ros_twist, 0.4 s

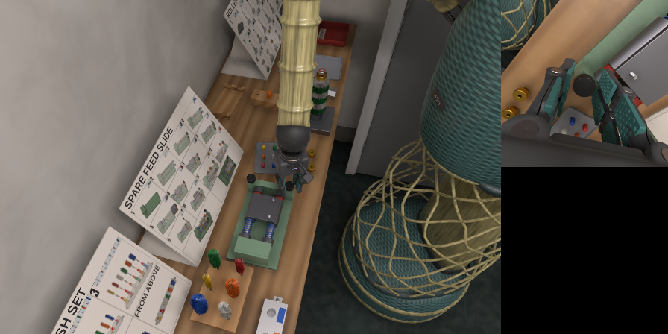R 563 32 84, 0 0 -100, 99 14 0, 35. Base. Camera 694 617 1021, -2 -58 -82, -99 11 -5

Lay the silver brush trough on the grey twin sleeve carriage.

twist: {linear: {x: -0.004, y: 0.001, z: 0.068}, angular: {x: 0.00, y: 0.00, z: 0.00}}
gripper: {position: 0.035}
cmd_vel: {linear: {x: 0.000, y: 0.000}, angular: {z: 0.000}}
